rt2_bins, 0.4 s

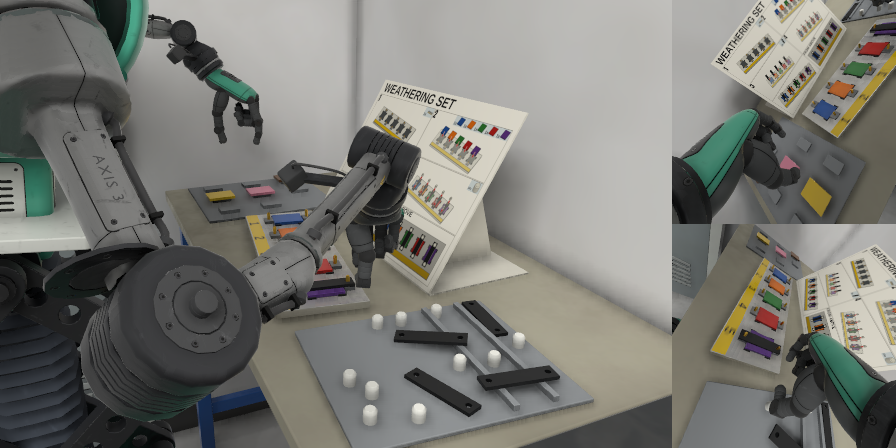R 393 -120 61, 0 0 -100, 38 92 0, 25, tips 16 19 106, 17 74 108, 6 43 74, -10 41 66, -21 39 59. L 371 386 155, 0 0 -100, -86 50 0, 35, tips 15 -12 124, 15 -81 126, 7 -43 74, -10 -40 66, -21 -39 60. Base. Camera 65 -768 413, 39 85 -35, 91 -41 0

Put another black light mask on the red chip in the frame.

0 154 69 123 128 129 84 189 128 128 128 128 128 128 128 128 128 128 128 128 128 128 128 128 128 128 128 128 128 161 128 128 128 128 128 128 128 128 128 128 128 128 128 128 128 128 128 128
